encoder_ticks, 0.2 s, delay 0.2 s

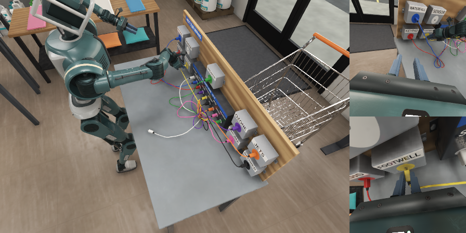R joints 85 -1 -113 64 -129 48 94, 629 71 911, 65 16 -75, 0 -98 -21, 14. L joints 28 121 -64 131 -118 -15 25, 379 378 1050, 80 -38 -46, -43 -90 0, 32. Torso joints 438. Base. Camera 190 -927 1824, 20 54 -82, 94 -35 1
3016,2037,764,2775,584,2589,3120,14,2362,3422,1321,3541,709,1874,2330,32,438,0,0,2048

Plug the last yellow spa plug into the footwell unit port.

3001,2015,771,2708,610,2566,3077,0,2358,3420,1325,3537,707,1874,2334,32,438,0,0,2048
